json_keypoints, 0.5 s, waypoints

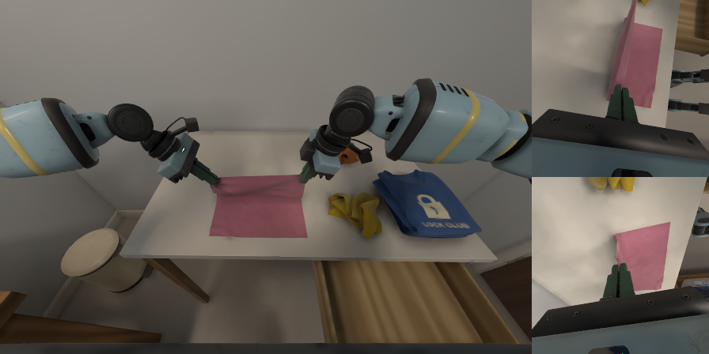R 535 -103 946, 13 25 -96, -99 2 -13, 2. L 532 147 945, 5 -57 -82, -100 0 -6, 2. Base. Head 0 46. Camera 201 0 1292, 70 0 -72, 0 -100 0
{"right": {"points": [519.1, -132.7, 1061.4, 545.5, -102.9, 947.6, 523.9, -102.4, 944.9]}, "left": {"points": [526.2, 215.8, 1043.2, 521.5, 147.0, 944.4, 543.0, 146.9, 945.8]}, "base": [0.0, 0.0, 0.000], "head": [0.000, 0.801]}

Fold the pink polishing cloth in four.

{"right": {"points": [452.1, -132.4, 1027.8, 494.3, -103.0, 918.9, 475.0, -102.3, 913.5]}, "left": {"points": [468.4, 215.6, 1012.5, 472.3, 146.8, 913.8, 492.2, 147.1, 916.4]}, "base": [0.1, -0.2, 0.000], "head": [-0.001, 0.801]}
